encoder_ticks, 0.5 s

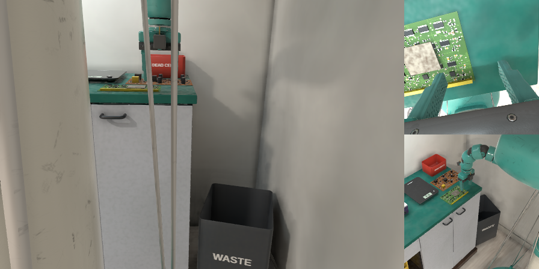R joints -27 4 28 23 56 -35 28, 564 -159 789, 0 0 -100, 0 -100 0, 70. Torso joints 776. Camera -286 -189 899, 94 -11 -31, -10 -99 4
1742,2096,2365,2308,2684,1655,2364,70,776

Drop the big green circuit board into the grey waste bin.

1720,2104,2356,2306,2666,1648,2382,70,776
